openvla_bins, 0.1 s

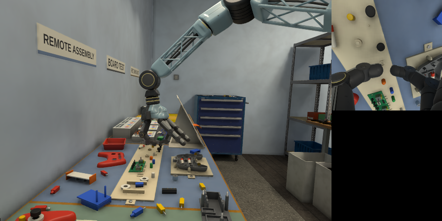R -32 147 934, 12 99 5, 93 -10 -37, 13, tips 0 -19 158, 30 125 157, 0 17 160, -30 123 159. Camera 1103, 3 -99 -11

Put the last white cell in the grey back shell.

117 127 141 127 131 125 21 128 128 128 128 128 128 128 128 128 128 128 128
